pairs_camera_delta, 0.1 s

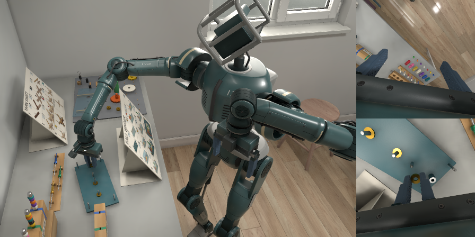R -385 202 1448, -1 78 63, -96 -19 21, 19. L 158 125 940, -2 78 63, 71 45 -54, 110. Base. Camera 1932, 2 -78 -63

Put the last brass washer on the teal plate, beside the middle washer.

R: position x=+1 y=+24 z=-2 rotation rx=-0.3 ry=-0.1 rz=+0.1 grip=-18 | L: position x=+0 y=+0 z=+0 | base forward=+0 left=+0 turn_left=+0.0
